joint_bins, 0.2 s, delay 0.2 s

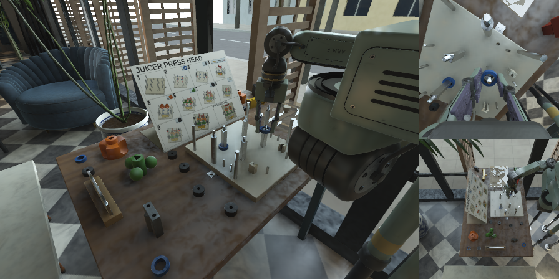R joints 107 100 -72 136 -70 95 -89, 479 -192 100, 0 0 -100, -86 -50 0, 31. Torso joints 611. Base. Camera 162 317 422, 64 -55 -54, -66 -75 -1

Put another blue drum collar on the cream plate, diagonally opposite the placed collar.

128 124 119 132 118 124 129 45 128 128 128 128
